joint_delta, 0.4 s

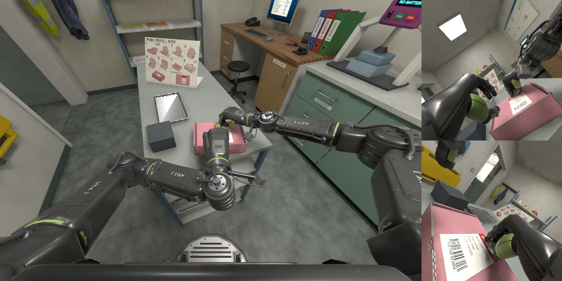R joints 81 40 -103 86 -22 6 104, 599 -51 932, 33 44 -84, 49 68 55, 0, tips 14 45 120, 23 52 126, 3 50 125, -13 47 121, -28 49 110. L joints 58 9 -88 125 -26 -114 76, 433 -30 1012, 71 4 -71, -71 1 -71, 23, tips 15 -27 124, 24 -65 125, 6 -66 125, -10 -40 66, -21 -39 60. Torso joints 419. Base. Head 0 49. Camera 100 -1 1385, 66 0 -75, 0 -100 0

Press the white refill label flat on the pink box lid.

R521538463589505453505500t500501501i499497499m500499500r500502500l500502500 L500499499502498497499501t500500500i500500500m500500500r500500500l501500499 B500500500
